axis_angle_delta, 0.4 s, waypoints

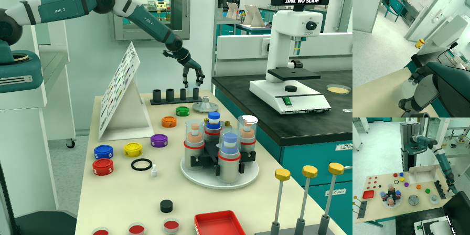R 811 78 56, 0 0 -100, 100 9 0, 50, tips 15 13 124, 21 78 125, 4 79 125. Base. Camera 67 -1152 485, 43 81 -39, 88 -47 0

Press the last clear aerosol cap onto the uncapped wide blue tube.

position: -0.3 -0.6 2.8; rotation: -0.09 0.07 -0.99 0.3; gripper: 3.1; thumb: 0.2 2.7 -0.6; index: -0.1 -1.8 -0.3; middle: 0.0 -1.0 -0.2
base: 0.0 0.0 0.0
